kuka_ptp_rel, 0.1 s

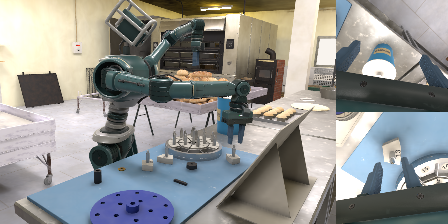R joints 88 36 -86 65 -93 92 86, 584 -272 102, -1 0 -100, -85 -53 0, 35. L joints 155 45 -121 104 135 -100 51, 356 218 375, 0 0 -100, 0 100 0, 110. Torso joints 478. Base. Camera 540 -1359 436, -20 96 -21, 98 21 3

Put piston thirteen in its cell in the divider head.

R: PTP_REL {A1 -1.23, A2 0.10, A3 -0.26, A4 0.25, A5 -0.47, A6 -1.31, A7 0.16}
R: GRIP(30.9)
